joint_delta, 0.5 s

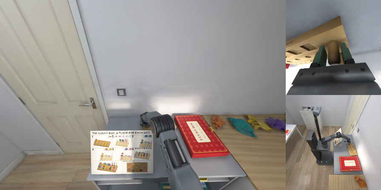R joints -16 62 72 -14 28 -149, 666 147 57, 35 -2 -94, 7 100 0, 42. Torso joints 578. Base. Camera 30 167 808, 85 1 -53, 1 -100 0

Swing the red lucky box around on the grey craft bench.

R489424566463512554500 B500500500
